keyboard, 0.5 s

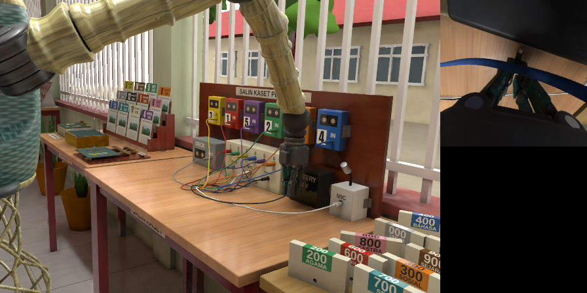R 238 366 1236, 0 100 1, 58 0 -81, 10. Base. Camera 425, 1 18 98, 100 -3 0

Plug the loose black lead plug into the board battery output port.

> d15 w11 x10
